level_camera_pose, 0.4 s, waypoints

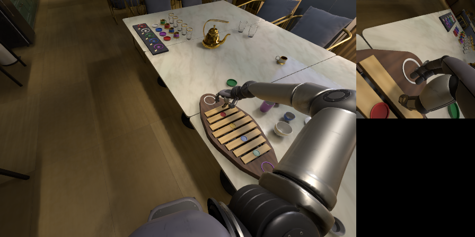R 232 573 495, 0 100 0, -55 0 84, 32, tips 13 21 105, 18 66 105, 3 66 105, -8 34 55. Base. Head -15 55. Camera 674, 0 82 57, 100 0 0
R558643374500600500445500584032t500500500i500500500m500500500r500500500 B500500500 E500500

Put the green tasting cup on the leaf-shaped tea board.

R558643373500600500445500584033 B435468497
